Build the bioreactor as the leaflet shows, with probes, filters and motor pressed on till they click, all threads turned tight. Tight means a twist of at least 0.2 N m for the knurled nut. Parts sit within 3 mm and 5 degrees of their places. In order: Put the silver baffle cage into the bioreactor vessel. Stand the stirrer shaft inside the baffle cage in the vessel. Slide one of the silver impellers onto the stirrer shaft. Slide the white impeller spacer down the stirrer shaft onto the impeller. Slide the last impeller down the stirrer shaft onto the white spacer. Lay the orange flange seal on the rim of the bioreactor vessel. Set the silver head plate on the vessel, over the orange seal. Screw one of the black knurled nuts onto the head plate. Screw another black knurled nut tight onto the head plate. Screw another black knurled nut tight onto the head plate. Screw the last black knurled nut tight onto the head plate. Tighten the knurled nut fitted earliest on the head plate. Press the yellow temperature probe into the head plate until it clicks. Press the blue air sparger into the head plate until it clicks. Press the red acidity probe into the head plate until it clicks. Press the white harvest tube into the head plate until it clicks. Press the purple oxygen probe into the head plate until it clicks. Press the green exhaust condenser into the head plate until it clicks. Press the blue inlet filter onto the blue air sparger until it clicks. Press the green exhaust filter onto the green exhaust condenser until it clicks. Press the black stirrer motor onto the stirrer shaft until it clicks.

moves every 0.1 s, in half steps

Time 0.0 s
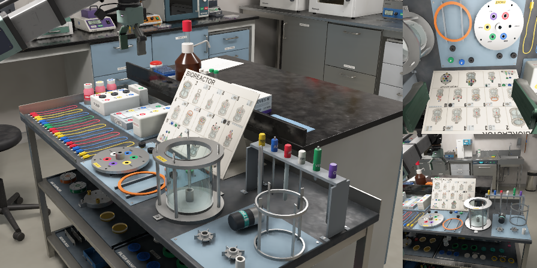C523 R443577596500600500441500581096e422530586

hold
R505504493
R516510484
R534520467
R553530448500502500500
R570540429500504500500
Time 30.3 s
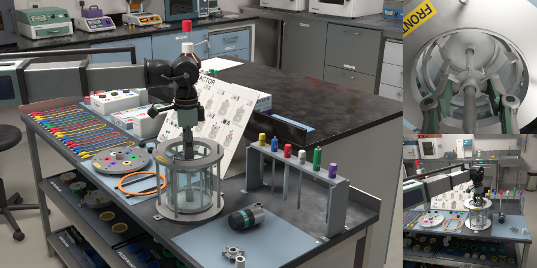C523 R484637546501600500490500599043e459581544

hold
R500510500
hold
R500508500
R500502500
R500500500500500500513
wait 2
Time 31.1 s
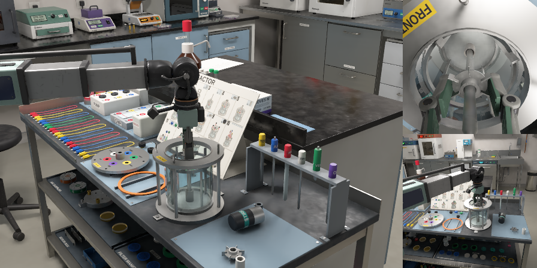C523 R484637546500600500490500599051e459581544

hold
hold
hold
R500484500
R500466500
R500436500
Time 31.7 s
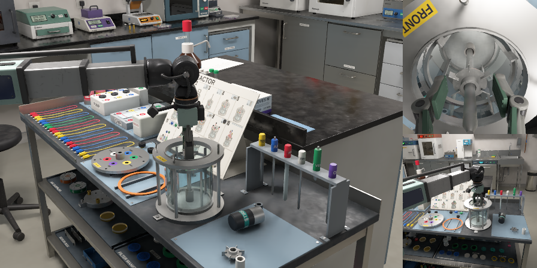C523 R484635546501600500490500599056e459579544

R500412500
R502396498
R505394491500502502500
R515404465501506504500
R527422435499512508500
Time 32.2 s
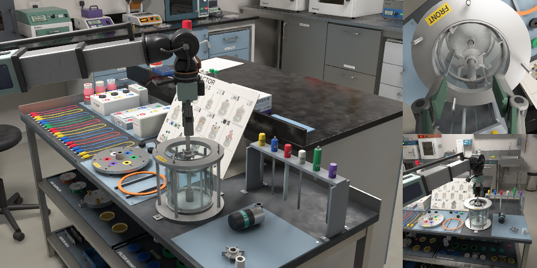C523 R485616545500600500491500600056e460563543

R540454403500516512500
R548486384500520514500
R552518373500522514500
R552538373500522514500
R551554375500522514500
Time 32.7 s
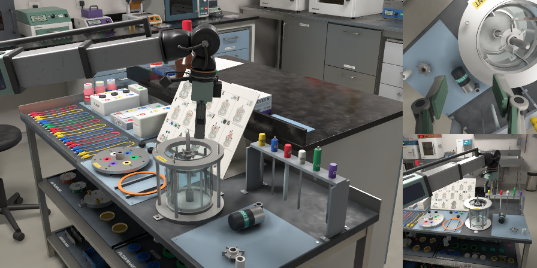C523 R493613523491600501504499600056e474560524

R549562380500522514486
R547570382500522514500
R546574384500522514500
R544580388502522514500
R545584392502522514500
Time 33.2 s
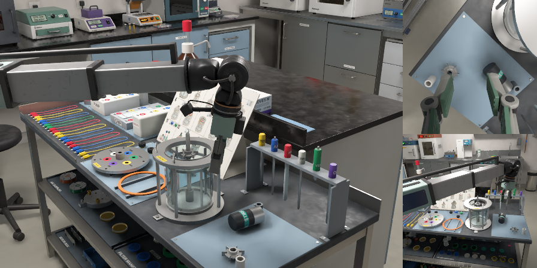C523 R502625502483598504517499598042e489572501

R543588395502522514500
R544592397502522514500
R542596401504522514500
R540598403504522512500
R534596416504520512500
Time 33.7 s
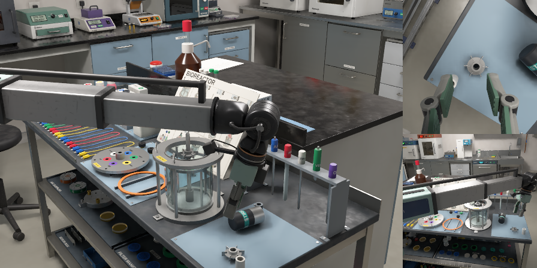C523 R511645479473596510534500594042e502590480

R530588429503516510500
R521574448
R513556466500506502500
R508534483
R503516492
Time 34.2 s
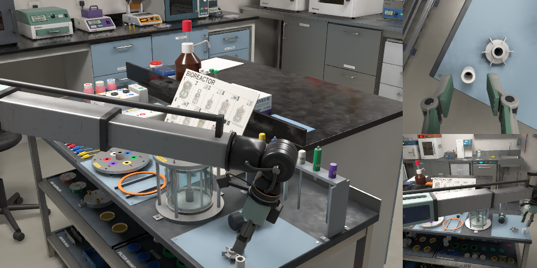C523 R516659469470594514541500591042e509603469

hold
hold
hold
R498510500
R498522500
R498538500
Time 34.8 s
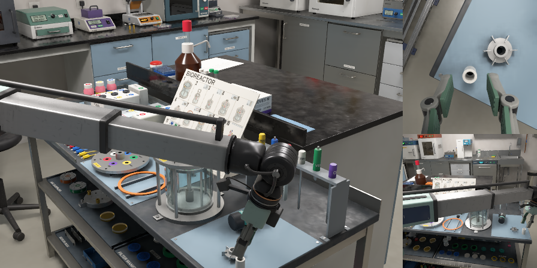C523 R516660469470595513541500591042e509605468

R500548500
R500548500
R500540500
hold
R500512500
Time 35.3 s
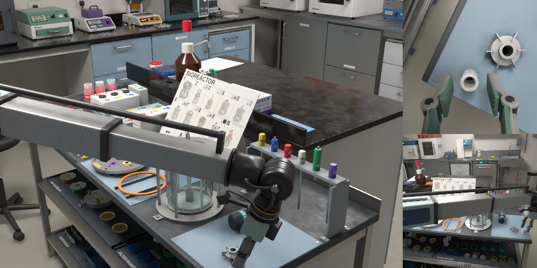C523 R516669469470595513541500591042e509612468

hold
R500502500500500500460
R500500500500500500460
R500500500500500500460
R500500500500500500471
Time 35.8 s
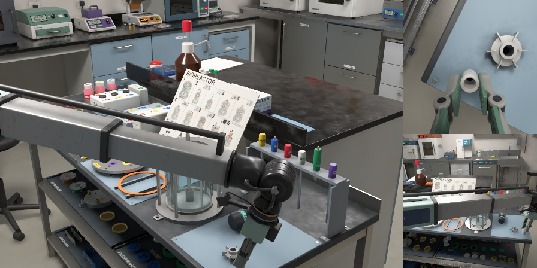C523 R516670469470595513541500591021e509613468

hold
hold
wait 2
R500484500
R500466500
R497438508500504500500
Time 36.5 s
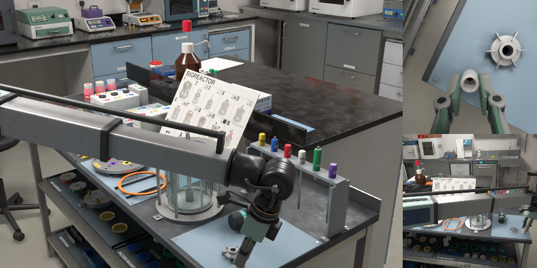C523 R516668469470595513541500591021e509611468

R493416519500508500500
R486398540500514500500
R478386558500518500500
R473386575500520500500
R470388585500522500500
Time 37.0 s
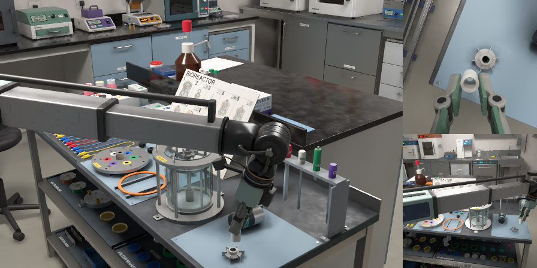C523 R513651475472595515548500588021e505594474

R467392590500524502500
R465394592502524502500
R465396594502524502500
R466398596502522500500
R464400598500522500500
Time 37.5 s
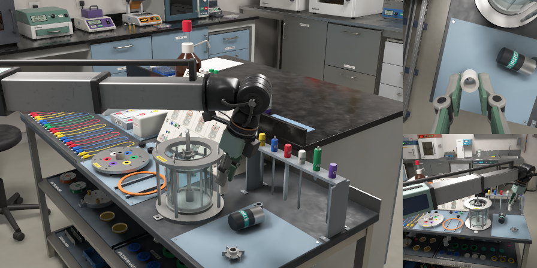C523 R507630493474595520561500579021e496575488

R462404601500522500500
R460408603500524500500
R461414607500524500500
R458424613502524500500
R457438618502522500500
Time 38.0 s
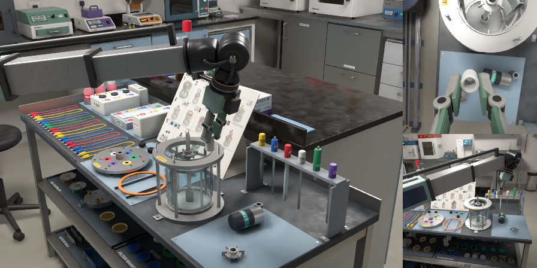C523 R499609516478595524574500567021e486559505

R458464615502520502500
R463486604500516502500
R471508581
R480518556500506500500
R488518530
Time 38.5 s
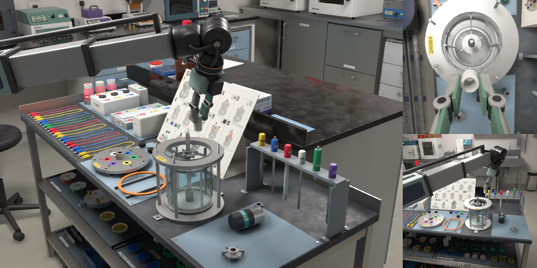C523 R492606534480595526580500560021e478556521

R494512515
hold
hold
hold
R492502511
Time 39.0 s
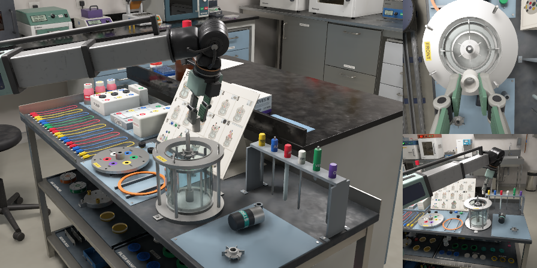C523 R491608537481595526581500559021e477558523

R481504525
R470508541
R465512548
R472518541
R480526527
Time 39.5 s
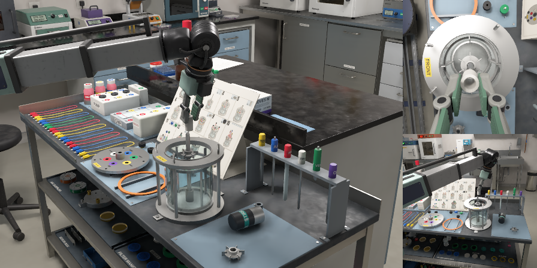C523 R486609543481595526581500559021e472559529

R492532513
R497538507
R500546502
R500556500
R500566500
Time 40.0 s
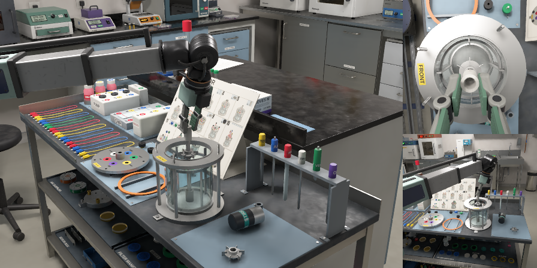C523 R485617545481595526581500559021e471566530

R500572500
R500580500
R500584500
R500588500
R502596500
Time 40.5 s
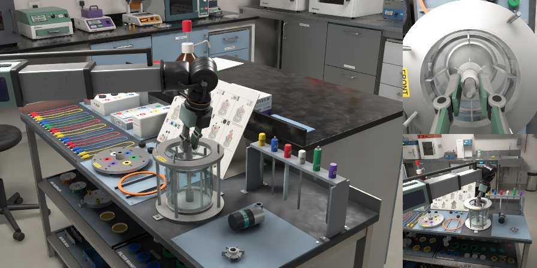C523 R485631545481594527581500559021e471579530

R500598500
R500594500
R500586500
R500572500
R500560500
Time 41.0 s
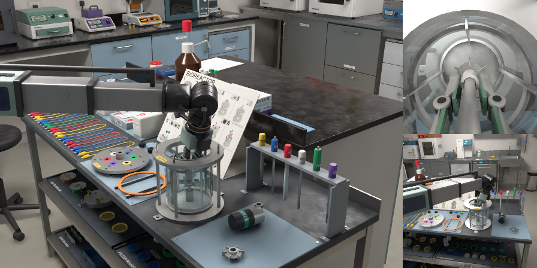C523 R485648545481594527581500559021e471592530

R500548502
R500536502
hold
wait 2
R502508500
R502502500500500500513
